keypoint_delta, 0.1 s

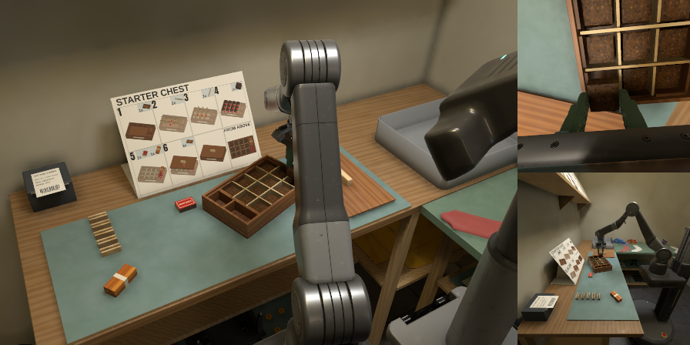R 128 800 1090, 0 100 0, -75 0 66, 39. Base. Camera 1741, 1 60 80, 100 -2 0

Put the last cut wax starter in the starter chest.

R499500500492500506507500493
